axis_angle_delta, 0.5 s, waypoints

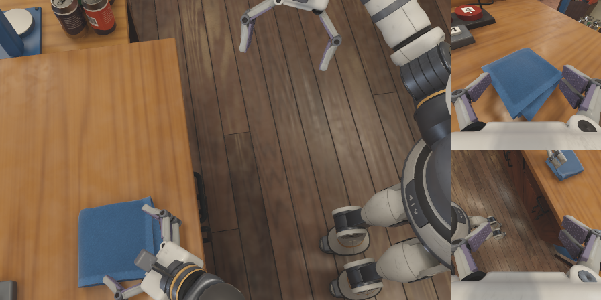R 343 -218 1158, 27 50 -82, 90 -43 3, 120. L 644 18 1006, 62 -58 -53, -63 -77 10, 120. Camera 502 186 1769, -6 -39 -92, -99 15 0

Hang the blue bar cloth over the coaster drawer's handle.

right position: 0.0 0.0 0.0
left position: 0.3 -0.2 -0.7
